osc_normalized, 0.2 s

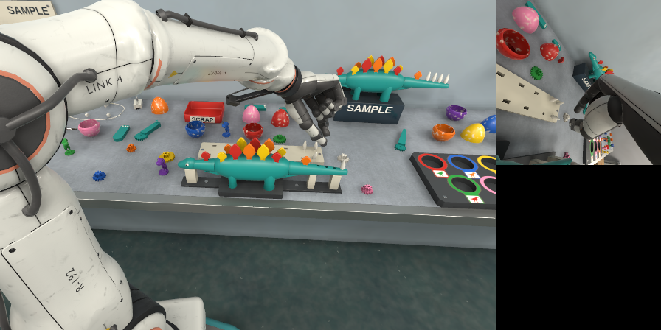R 448 -431 87, -22 -49 -84, 86 -51 7, 5, tips 21 47 176, 22 85 178, 9 62 106, -14 57 94, -30 55 85. Base. Camera -119 -170 491, 75 -10 -65, -12 -99 1

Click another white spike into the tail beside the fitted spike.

[-0.005, 0.035, -0.011, 0.022, -0.035, 0.166, 0.92, 0.000, 0.000, 0.000, 0.000, 0.000, 0.000, 0.000, 0.000, 0.000, 0.000, 0.000, 0.000, 0.000, 0.000, 0.000, 0.000, 0.000, 0.000]
